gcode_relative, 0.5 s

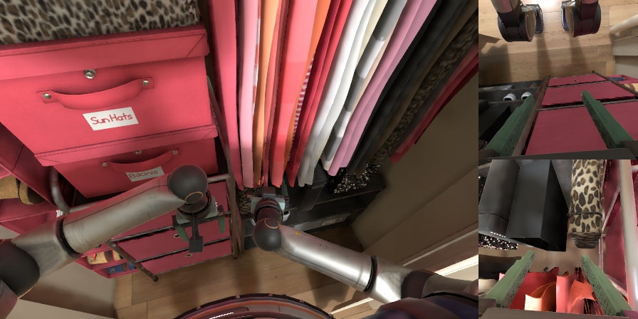R 466 -187 272, 84 -29 -47, 33 95 0, 80. L 347 16 291, 0 0 -100, 0 100 0, 80. Camera 113 -18 867, 60 -14 -79, -24 -97 0

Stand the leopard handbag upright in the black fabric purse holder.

T1 G91 G1 X18.4 Y14.6 Z-14.3 A-2.1 B-9.5 C9.6 S80.0
